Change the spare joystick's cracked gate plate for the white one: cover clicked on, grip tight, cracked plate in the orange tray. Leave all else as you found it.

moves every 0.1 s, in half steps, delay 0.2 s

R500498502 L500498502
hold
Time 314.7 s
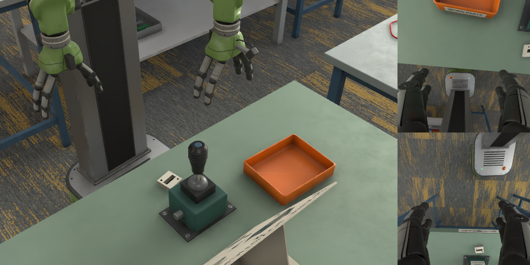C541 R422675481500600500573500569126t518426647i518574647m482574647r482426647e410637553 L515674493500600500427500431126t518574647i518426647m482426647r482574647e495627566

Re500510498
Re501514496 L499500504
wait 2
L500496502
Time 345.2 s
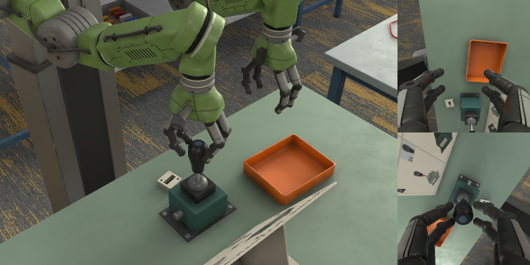C541 R497661421500600500412500548036t518474646i518526647m482527646r482474647e435622460 L538663467500600500564500423075t518545647i518455647m482455647r482545647e495628525

R498498502500608500500e502498498
R498498502500608500500e502500498
R498498500500606500500e502500498
R500498500500606500500e502498498
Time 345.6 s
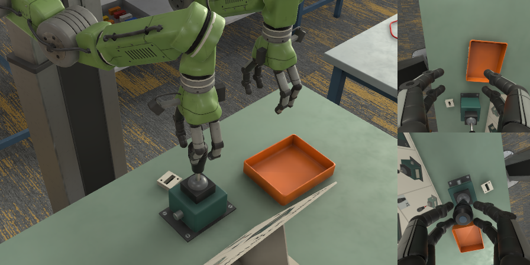C541 R497661422500600500480500598036t518474646i518526647m482527646r482474647e435622460 L538663467500600500564500423075t518545647i518455647m482455647r482545647e495628525

R500498502500608500500e502500498
R498500502500608500500e502502500
R498498502500608500500e502500500
R498498502500606500500e502500500
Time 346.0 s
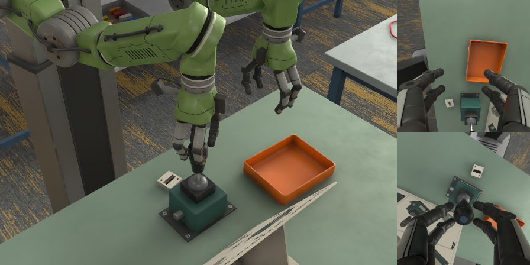C541 R497661422500600500553500585036t518474646i518526647m482527646r482474647e435622460 L538663467500600500564500423075t518545647i518455647m482455647r482545647e495628525

R498498502500606500500e502502498
R498500500500608500500e500500500
R498498500500608500500e500498500
R498498502500608500500e500498500
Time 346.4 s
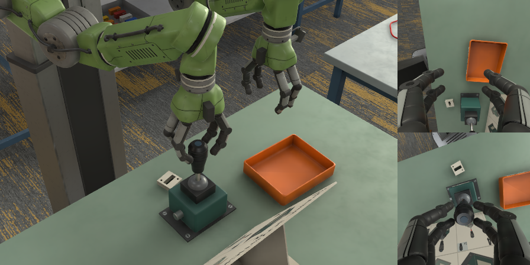C541 R497661421500600500597500524036t518474646i518526647m482527646r482474647e435622460 L538663467500600500564500423075t518545647i518455647m482455647r482545647e495628525

R498500502500606500500e500500500
R498500502500598498500
R498498502500564498500
R498498502500526500500
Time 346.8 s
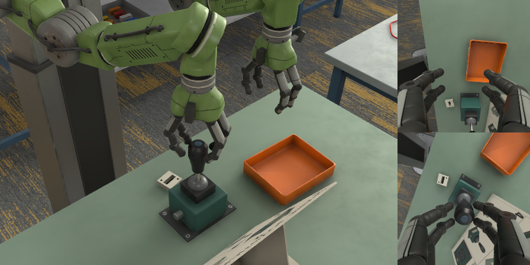C541 R497661422500600500591501459036t518474646i518526647m482527646r482474647e435621460 L538663467500600500564500423075t518545647i518455647m482455647r482545647e495628525

hold
R498500500500500500500
hold
Rt500502500i500497500m500498500r500503500
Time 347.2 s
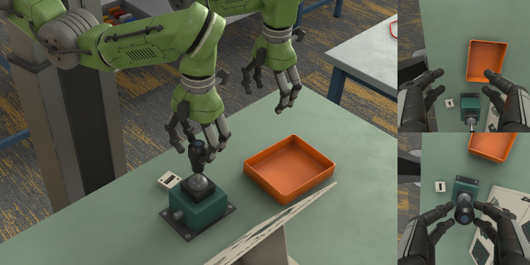C541 R497661422500600500581500442036t518474646i518526647m482527646r482474647e435623460 L538663467500600500564500423075t518545647i518455647m482455647r482545647e495628525

R498498502t500508500i500491500m500492500r500509500
Rt500511500i500489500m500489500r500511500
Rt500508498i500487496m500488497r500513496
Rt500519492i500471486m500472487r500529486
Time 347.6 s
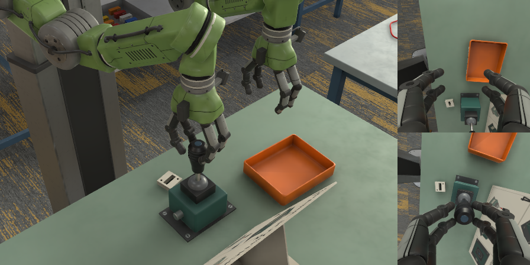C541 R497661421500600500581500442023t518481646i518519647m482521646r482480647e435623460 L538663467500600500564500423075t518545647i518455647m482455647r482545647e495628525

Rt500522489i500466481m500467482r500532482
R498496502500494500500m500470484r500529484
R498494502500458500500t499518490i500469483
R496494503500418500500t499517491i500470484m500473486
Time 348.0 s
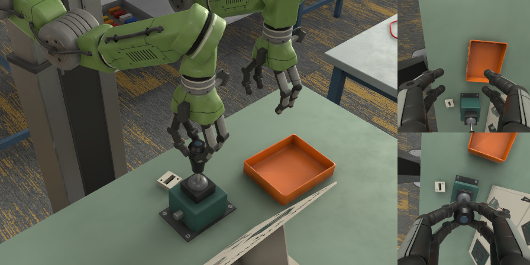C541 R498662421500600500581500442013t519486645i518515645m482515644r482486645e435623460 L538664467500600500564500423075t518545647i518455647m482455647r482545647e495628525

R496494503500396498500i500471484r500527485
R496494503500392498500t499520489i500466480m500469482r500532481
R496494503500392500500t499523487i500463476m500465479r500535478
R498494502500394500500t499526485i500459472m500461475r500539474e504494499
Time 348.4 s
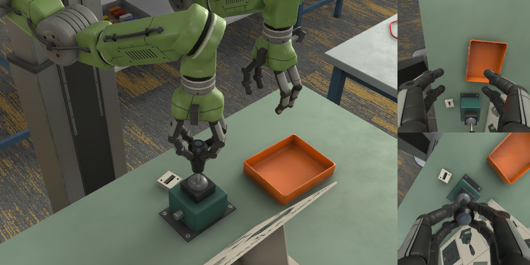C541 R498662421500600500600500495012t519487644i518515645m482515644r482487645e434621461 L538664467500600500564500423075t518545647i518455647m482455647r482545647e494628525

R497494505500392500500m500461474
R497494505500392500500t499525485m500462475e502498500
R497494505500394500500i500460473r500538474e504498497
R496494503500394500500t498523486i500461474m500463476r500538475e504502497
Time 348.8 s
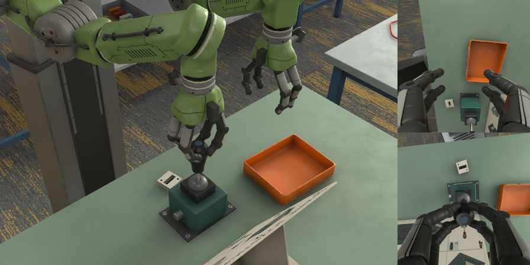C541 R498662421500600500568500573011t520487644i518514645m482514644r482487644e434619461 L538663467500600500564500423075t518545647i518455647m482455647r482545647e495628525

R496494503500392500500e504498497
R496494503500392500500e504496497
R496494503500394500500e504496497
R496494503500394500500e504498497
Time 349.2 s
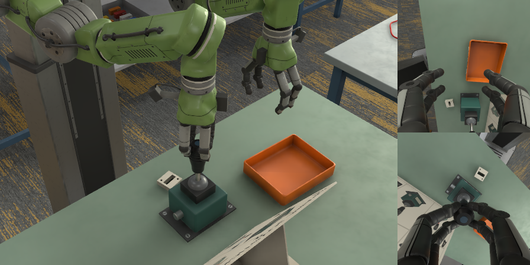C541 R498662421500600500508500600011t520488644i518514645m482514644r482487645e434619461 L538664467500600500564500423075t518545647i518455647m482455647r482545647e495629525

R496494503498392500500e504498499
R496494503498392500500e504496499
R496494503500392500500e504498497
R496494503500394500500e504500497
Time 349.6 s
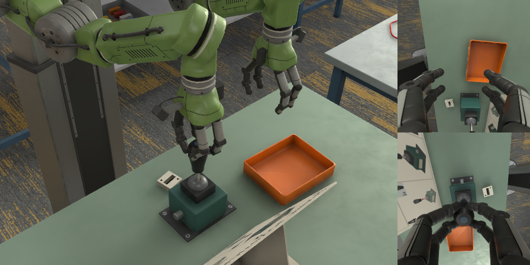C541 R498661421500600500437500577011t520488644i518514645m482514644r482486645e434619461 L538664467500600500564500423075t518545647i518455647m482455647r482545647e495629525

R496494503500394500500e502498500
R496494503500392500500e502496500
R496494503500392500500e502498500
R496494503500394498500
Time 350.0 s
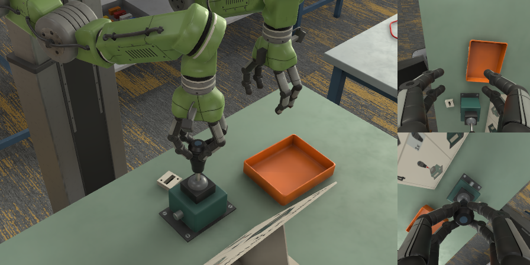C541 R498661421500600501400500502011t520487644i518514645m482514644r482486645e434619461 L538664467500600500564500423075t518545647i518455647m482455647r482545647e495629525

R496494503500392498500e502496500
R496494503500392500500e504500497
R496494503498392500500
R496494503500400498500i501461474m501463476r501538475e502496500 Le502498498
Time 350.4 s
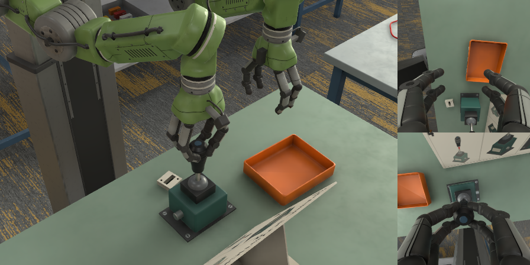C541 R498661421500600500427500432011t520487644i518514645m482514644r482486645e434619461 L538664467500600500564500423075t518545647i518455647m482455647r482545647e495629525

R496494503500436498500i501461474m501463476r501538475
R496494503500476500500i501461474m501463476r501538475
R496494503500496500500i501461474m501463476r501538475
Ri501461474m501463476r501538475
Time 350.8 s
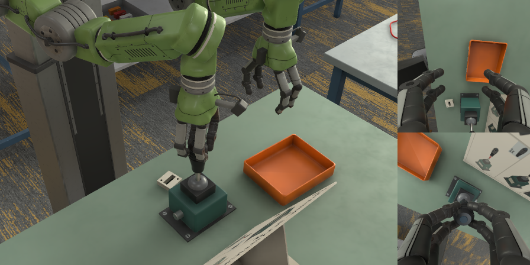C541 R498661421500600500466500406011t520487644i518514645m482514644r482486645e434618461 L538663467500600500564500423075t518545647i518455647m482455647r482545647e494628525

Rt499518491i501469482m501471484r501530483
Rt499506498i500488496m500489496r500511496
Rt500499500i500501500m500501500r500499500
Rt500499500m500501500r500499500
Rt500499499i500501499m500501499r500499499
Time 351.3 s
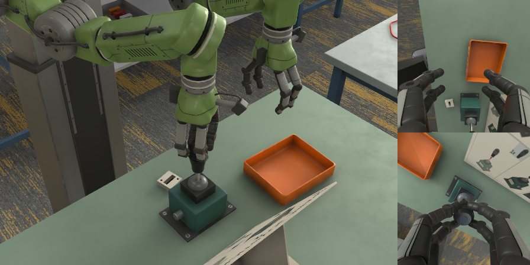C541 R497661421500600500467500406014t520486645i518515646m482515645r482485645e434618461 L538663467500600500564500423075t518545647i518455647m482455647r482545647e494628525

Rt499498499i500501499m500501499r500499499
Rt499494500i500506500m500506500r500494500
Rt499490501i500509500m500509501r500491501
Rt499489502i500510501m500509502r500490502
Rt499494502i500505501m500505501r500494501
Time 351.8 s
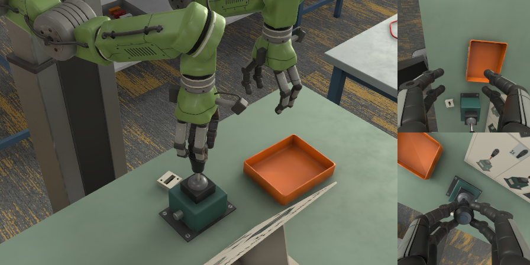C541 R497661422500600500467500406026t519479645i518522646m482521645r482479645e434618461 L538663467500600500564500423075t518545647i518455647m482455647r482545647e495628525

R500500500500508500500t499499501r500498501
R500500500500542500500i500499500
R500498502500582500500i500499500
R499498504500602500500
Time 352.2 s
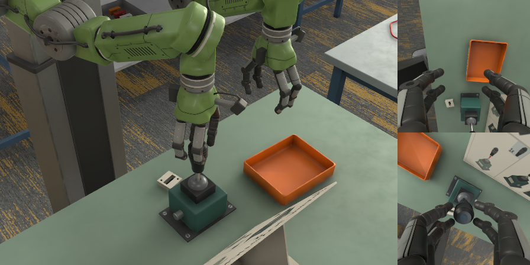C541 R497661421500600500462500408037t518474646i518527646m482526646r482474646e434618461 L538663467500600500564500423075t518545647i518455647m482455647r482545647e495628525

R498498502500608500500
R498500502500608500500e504504497
R498500502500608500500e500494500
R498498502500606500500
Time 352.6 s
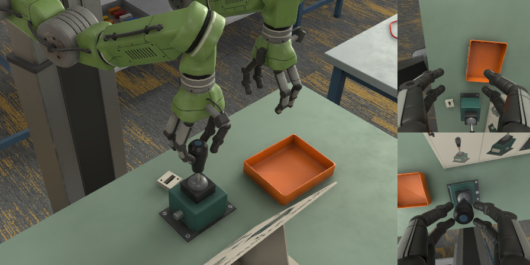C541 R497661421500600500410500456036t518474646i518526646m482526646r482474647e435622460 L538663467500600500564500423075t518545647i518455647m482455647r482545647e495628525

R496500503500606500500e502502500
R498498500500606500500
R498498500500608500500e502498500
R498500502500608500500e502498500
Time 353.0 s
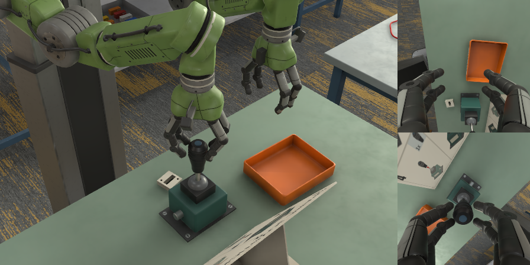C541 R497661422500600500405500530036t518474646i518526646m482526646r482474647e435622460 L538663467500600500564500423075t518545647i518455647m482455647r482545647e495628525

R498498502500606500500e502498500
R498498502500606500500e504502497
R500498500500608500500e504500497
R500500502500608500500e504500497
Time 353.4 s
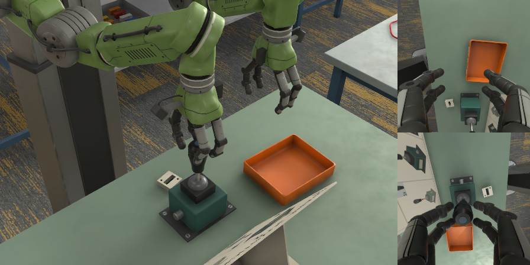C541 R497661422500600500461500592036t518474646i518526646m482526646r482474647e435622460 L538663467500600500564500423075t518545647i518455647m482455647r482545647e495628525

R498498502500606500500e502498500
R498498502500606500500e502498500
R498498502500608500500e502498498
R498500502500608500500e502500498
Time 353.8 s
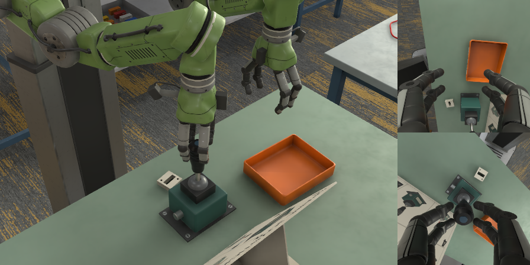C541 R497661422500600500527500596036t518474646i518526646m482526646r482474647e435622460 L538663467500600500564500423075t518545647i518455647m482455647r482545647e495628525

R498498500500608500500e502500498
R498498500500606500500e502502498
R498498502500606500500e502502498
R498500502500608500500e500500500
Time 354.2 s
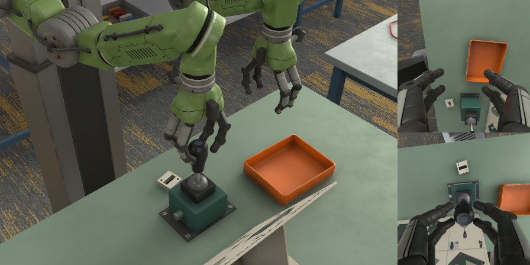C541 R497661421500600500586500550036t518474646i518526646m482526646r482474647e435622460 L538663467500600500564500423075t518545647i518455647m482455647r482545647e495628525

R498498502500608500500e500496500
R498498502500606500500e500498500
R498498502500600498500e502502500
R498500500500566498500
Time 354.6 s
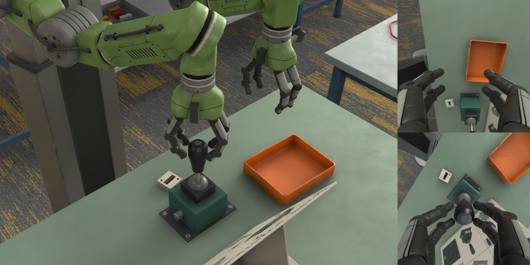C541 R497661422500600500597500476036t518474646i518526646m482526646r482474647e435621460 L538663467500600500564500423075t518545647i518455647m482455647r482545647e495628525

hold
R498498502500504500500
R498498502
hold
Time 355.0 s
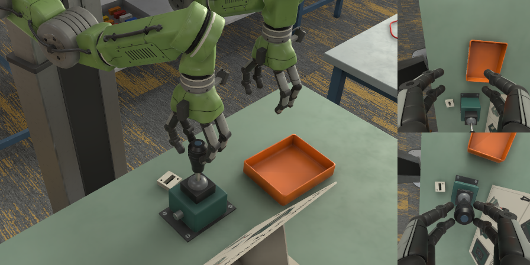C541 R497661421500600500581500441036t518474646i518526646m482526646r482474647e435622460 L538663467500600500564500423075t518545647i518455647m482455647r482545647e495628525

Rt500502500i500498500m500498500r500503500
Rt500508500i500492500m500493500r500509500
Rt500511500i500489500m500489500r500511500
Rt500508498i500488497m500488497r500513496
Rt500500501i500499500m500500501r500502500
Rt500505499i500492498m500493498r500507498
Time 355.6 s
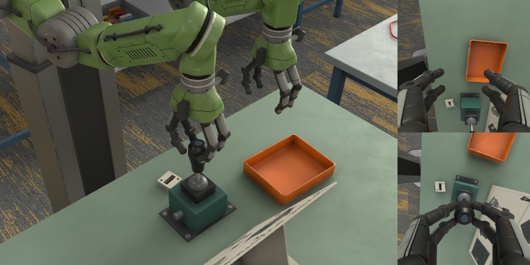C541 R497661421500600500581500441023t518481646i518520647m482521646r482481647e435622460 L538663467500600500564500423075t518545647i518455647m482455647r482545647e495628525

Rt500518493i500475489m500476490r500524490
Rt500526486i500464480m500465480r500535480
R498498502500492500500t500522488i500467482m500469483r500530483
R498498502500458500500t500518492i500472486m500473487r500526487
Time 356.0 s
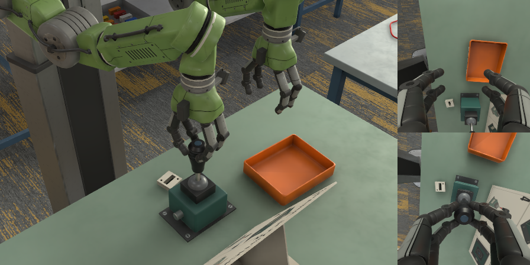C541 R497661421500600500581500441015t518486646i518516646m482516646r482487646e435622460 L538663467500600500564500423075t518545647i518455647m482455647r482545647e495628525

R498496502500418500500t499516492i500474487m500476488r500524488
R498496502500398500500i500473487m500475488
R498496502500394500500t499518491i500470485m500472486r500527486
R499496504500392500500t499520490i500468483m500470484r500529484e500494500
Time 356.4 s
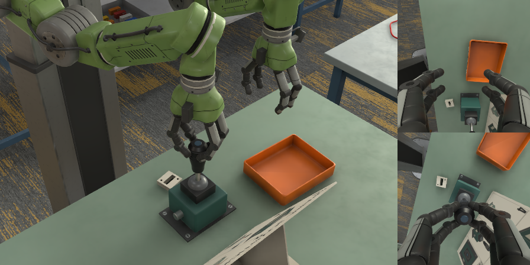C541 R497661421500600500594500467014t519486645i518516646m482515645r482487645e435621460 L538663467500600500564500423075t518545647i518455647m482455647r482545647e494628525

R499496504500392500500t499521489i500467482m500469483r500530483
R499496504500394500500e502498500
R499496504500392500500i500468483m500470484e502500500
R497496505500392500500t500520490i500469483r500529484e504502497
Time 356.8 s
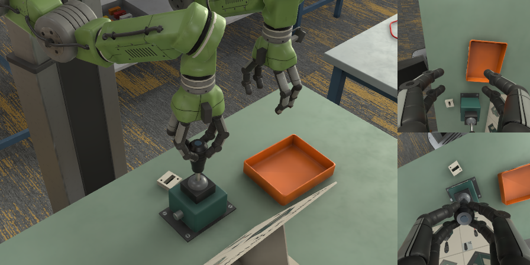C541 R497661421500600500586500550014t519486645i518516646m482515645r482487645e434618461 L538663467500600500564500423075t518545647i518455647m482455647r482545647e495628525

R497496505500394500500e502500498
R497496505500394500500e502500500
R497496505500392500500i500469484m500471485e502498500
R497496505500392500500e502500498
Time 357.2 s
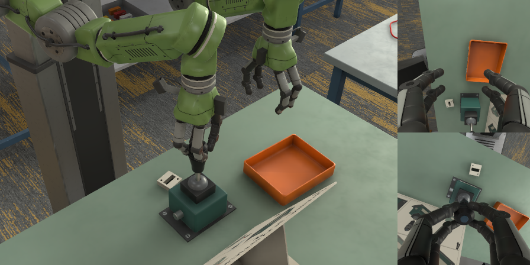C541 R498661421500600500527500596013t519486645i518516646m482515645r482487645e434619461 L538664467500600500564500423075t518545647i518455647m482455647r482545647e494628525

R495496505500394500500e502500498
R495496503500394500500t499519491i501470485m501472486r501528485e502500500
R496496503500394500500e502498498
R495496503500392500500i501471485m501473486r501528485e502500498
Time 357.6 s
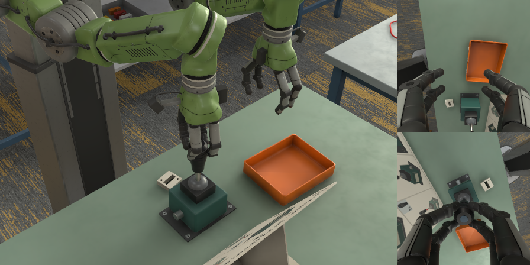C541 R498661421500600500453500588013t519486645i518515645m482514645r482487645e434619461 L538664467500600500564500423075t518545647i518455647m482455647r482545647e494628525

R495496503500392500500i501471485m501473486r501528485e502500498
R496496503500394500500t499519491i501472486m501474487e502500498
R496496503500394500500i501473486m501475487r501527486e502498500
R496496503500394500500e502500498
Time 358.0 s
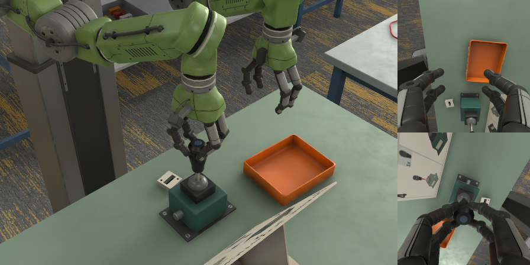C541 R498661422500600500405500530013t519486645i518515646m482514645r482486646e434619461 L538664467500600500564500423075t518545647i518455647m482455647r482545647e494628525

R496496501500394500500t499518491i501473486m501475487r501526486e502500498
R496496501500392500500i501473487m501476488r501526487e502498498
R496496501500392500500e502498500
R496496501500392500500i501473486m501475487r501526486
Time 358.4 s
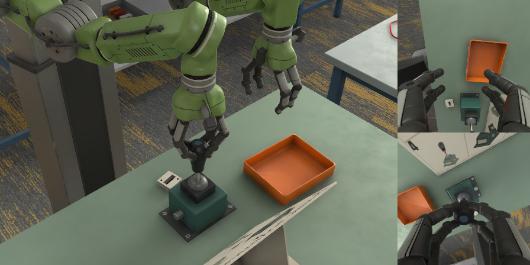C541 R498661422500600500406500465014t519486645i518515646m482514645r482486646e434619461 L538664467500600500564500423075t518545647i518455647m482455647r482545647e494628525

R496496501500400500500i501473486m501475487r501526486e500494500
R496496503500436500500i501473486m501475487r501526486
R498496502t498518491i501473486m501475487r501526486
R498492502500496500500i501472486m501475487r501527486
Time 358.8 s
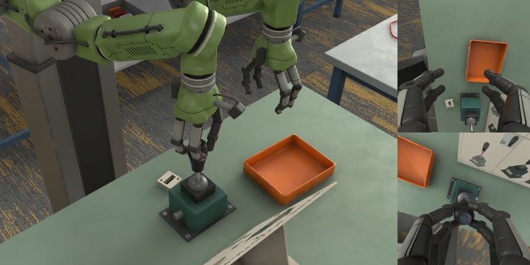C541 R497661422500600500456500410014t519486645i518515646m482514645r482487645e434618461 L538663467500600500564500423075t518545647i518455647m482455647r482545647e495628525

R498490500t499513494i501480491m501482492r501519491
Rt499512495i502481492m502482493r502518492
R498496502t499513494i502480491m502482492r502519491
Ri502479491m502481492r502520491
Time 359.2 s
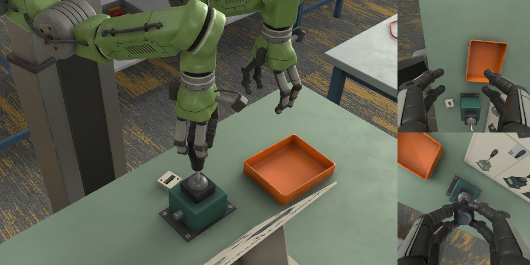C541 R497659421500600500466500406014t519486645i518516646m482515645r482487645e434617461 L538663467500600500564500423075t518545647i518455647m482455647r482545647e495628525

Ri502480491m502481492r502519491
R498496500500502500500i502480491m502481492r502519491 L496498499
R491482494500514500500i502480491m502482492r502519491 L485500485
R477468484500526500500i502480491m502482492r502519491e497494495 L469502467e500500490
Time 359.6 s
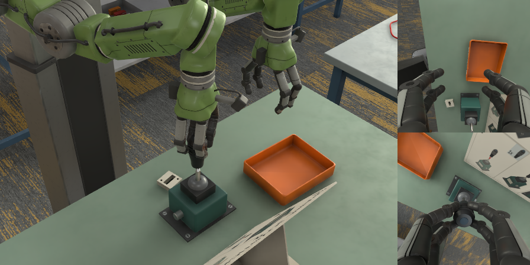C541 R497659422500600500466500406013t519486645i518515646m482514645r482487645e434617461 L538663467500600500564500423075t518545647i518455647m482455647r482545647e495628525

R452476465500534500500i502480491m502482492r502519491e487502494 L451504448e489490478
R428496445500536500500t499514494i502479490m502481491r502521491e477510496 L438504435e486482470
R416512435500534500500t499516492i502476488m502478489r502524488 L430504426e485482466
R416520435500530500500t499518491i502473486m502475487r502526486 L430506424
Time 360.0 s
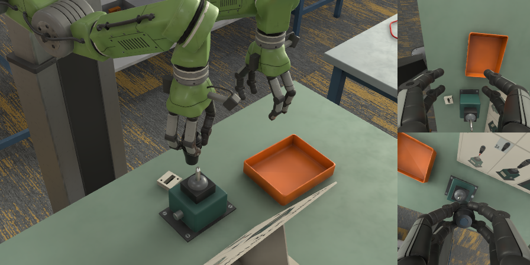C541 R491655416500600500449500414013t519486645i518515646m482514645r482487645e431617460 L531664459500600500563500423075t518545647i518455647m482455647r482545647e492626520

R418524435498528502500t498519490i502472485m502474486r502527485 L430506426
R418528437498526502500i502471485m502473486r502528485 L433506428
R418530437498524502500t498519490i502470484m502473485r502528485 L433506428
R421530438498524500500t499520490i502469483m502472484r502529484 L435506427
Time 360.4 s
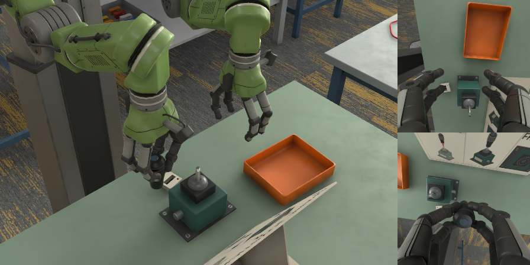C541 R473659402500600500432501427012t519487645i518515645m482514645r482487645e426620459 L517666443501600501564500423075t518545647i518455647m482455647r482545647e489625510

R423528442498526500500i502469483m502471484r502529484 L435504431
R428526447498528500500i502469483m502472485r502529484e492502481 L441502436
R443520458498524502500i502469483m502472485r502529484 L454502452
R462512473498516502500t498520490i502469483m502472485r502529484 L469500469
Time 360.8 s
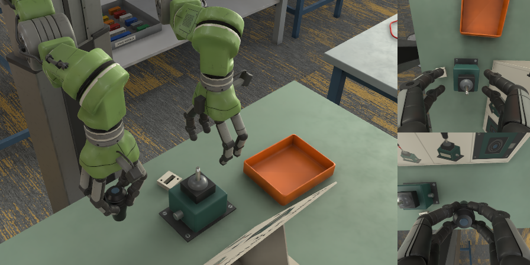C541 R459665391501600500421501439012t519487645i518515645m482514645r482487645e424623457 L505667430501600501564500423075t518545647i518455647m482455647r482545647e486623502

R481504487498508500500i502470483m502472485r502529484 L485500487
Ri502470483m502472485r502529484
Ri502470483m502472485r502529484
Ri502470484m502472485r502529484
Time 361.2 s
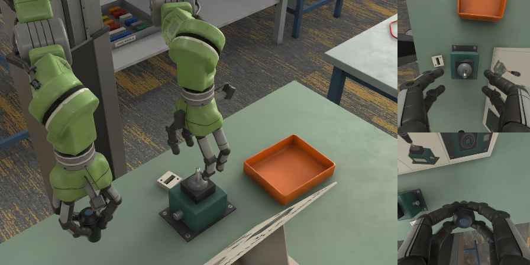C541 R450669384500600501414501449012t519487645i518515645m482514645r482487645e423623454 L497668422501600501564500423075t518545647i518455647m482455647r482545647e484621496

Ri502470483m502472485r502529484
Ri502470483m502472485r502529484
Ri502470483m502472485r502529484 L498508502
Ri502470483m502472485r502529484 L500526502
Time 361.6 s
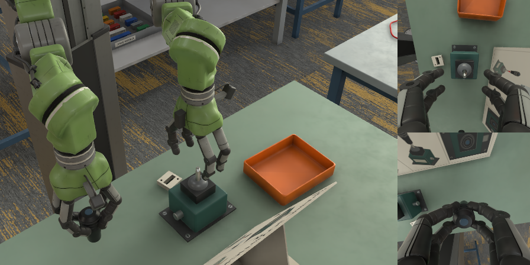C541 R450669384500600500414500449012t519487645i518515645m482514645r482487645e423623454 L497668422500600500564500423075t518545647i518455647m482455647r482545647e484622496

Ri502470483m502472485r502529484 L500546502
Ri503470483m503472485r503529484 L500562502498500500500
Ri503470483m503472485r503529484 L500566502
Ri503470483m503472485r503529484 L500556502
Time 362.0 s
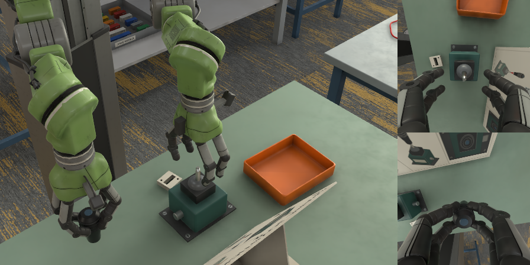C541 R450669384500600500414500449012t519487645i518515645m482514645r482487645e423623454 L497675421500600500564500423075t518545647i518455647m482455647r482545647e484625497

Ri503470483m503472485r503529484 L500540502498500500500
Ri503470483m503472485r503529484 L499530504
Ri503470483m503472485r503529484 L499520504
Ri503470483m503472485r503529484
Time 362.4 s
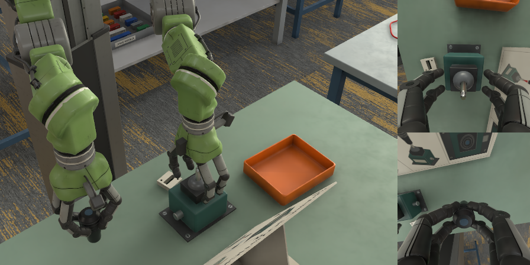C541 R450669384500600500414500449012t519487645i518515645m482514645r482487645e423623454 L498686421500600500563500423075t518545647i518455647m482455647r482545647e484628497

Ri503470483m503472485r503529484
Ri503470483m503472485r503529484
Ri503470483m503472485r503529484
Ri503470483m503472485r503529484 Lt500496500i500505500m500505500r500495500
Ri503470483m503472485r503529484
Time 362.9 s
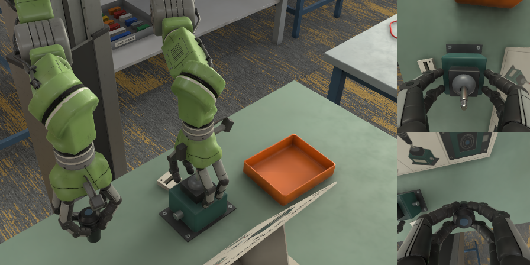C541 R450669384500600500414500449012t519487645i518515645m482514645r482487645e423623454 L498688421500600500563500423075t518545647i518455647m482455647r482545647e484628498

Ri503470483m503472485r503529484 Lt500496500i500505500m500505500r500495500
Ri503470483m503472485r503529484 Lt500495500i500505500m500505500r500495500
Ri503470483m503472485r503529484 Lt500495500i500505500m500505500r500495500
Ri503470483m503472485r503529484 Lt500495500i500505500m500505500r500495500
Ri503470484m503472485r503529485 Lt500495500i500505500m500505500r500495500
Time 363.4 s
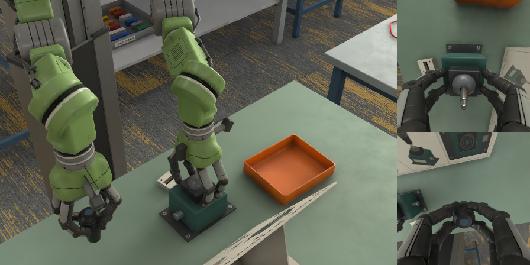C541 R450669384500600500414500449012t519487645i518515645m482514645r482487645e423623454 L498688421500600500563500423063t518539647i518461647m482461647r482539647e484628498

Ri503470484m503472485r503529485 Lt500495500i500505500m500505500r500495500
Ri503470483m503472485r503529484 Lt500494500i500505500m500505500r500495500
Ri503470483m503472485r503529484 Lt500499500i500505500m500505500r500495500
Ri503470484m503472485r503529485 Lt500492498i500511498m500511498r500490498
